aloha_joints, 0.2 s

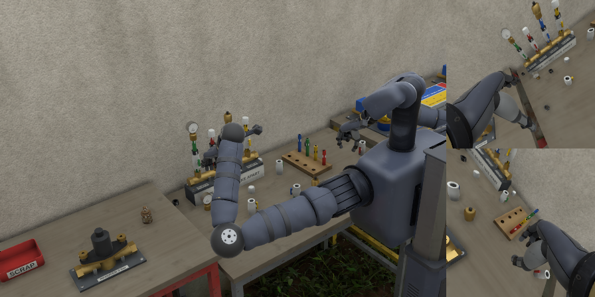R joints 51 65 -47 124 63 -70 29, 493 -237 129, 2 2 -100, 92 39 3, 23, tips 15 21 124, 15 73 125, 6 44 74, -10 41 65, -21 39 59. L joints 45 78 -9 123 79 -96 34, 436 375 285, 0 0 -100, -100 0 0, 96, tips 15 12 123, 21 -106 124, 4 -106 125, -13 -107 122, -28 -104 102. Torso joints 595. Base. Camera -756 1034 1173, 75 -42 -50, -53 -85 -8
[0.784, 1.360, -0.159, 2.144, 1.386, -1.669, 0.596, 1.00, 0.015, 0.012, 0.123, 0.021, -0.106, 0.124, 0.004, -0.106, 0.125, -0.013, -0.107, 0.122, -0.028, -0.104, 0.102, 0.885, 1.142, -0.816, 2.163, 1.097, -1.215, 0.514, 0.23, 0.015, 0.021, 0.124, 0.015, 0.073, 0.125, 0.006, 0.044, 0.074, -0.010, 0.041, 0.065, -0.021, 0.039, 0.059, 0.595, 0.000, 0.000, 0.000]

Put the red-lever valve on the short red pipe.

[0.784, 1.360, -0.159, 2.144, 1.385, -1.670, 0.597, 1.00, 0.015, 0.012, 0.123, 0.021, -0.106, 0.124, 0.004, -0.106, 0.125, -0.013, -0.107, 0.122, -0.028, -0.104, 0.102, 0.854, 1.209, -0.792, 2.076, 1.104, -1.170, 0.498, 0.24, 0.015, 0.021, 0.124, 0.015, 0.073, 0.125, 0.006, 0.044, 0.074, -0.010, 0.041, 0.065, -0.021, 0.039, 0.059, 0.595, 0.000, 0.000, 0.000]
